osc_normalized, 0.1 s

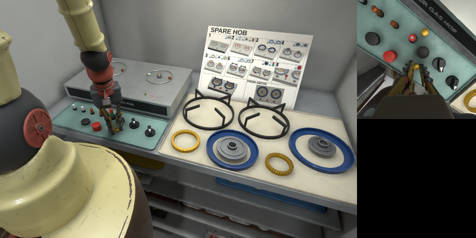R 396 70 838, 0 0 -100, 54 -84 0, 17. Base. Camera -120 -295 1381, 73 17 -66, 22 -98 -1

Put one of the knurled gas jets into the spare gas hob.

[-0.001, 0.001, 0.010, 0.000, 0.000, 0.000, 0.88, 0.000, 0.000, 0.000]
